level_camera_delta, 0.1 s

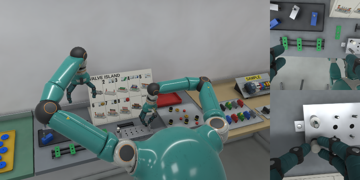R 134 923 1005, -6 100 -3, -93 -7 -37, 10, tips 0 -16 145, 12 12 147, -12 12 146. L -220 695 914, 0 100 0, 94 0 35, 101, tips 0 61 146, 12 -58 147, -12 -58 147. Base. Camera 982, 4 57 82, 100 -7 0

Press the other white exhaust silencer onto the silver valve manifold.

R501495500500500500512t500495500i500508500m500506500 L527555509500499500485t500494500i500511500m500511500 B500500500
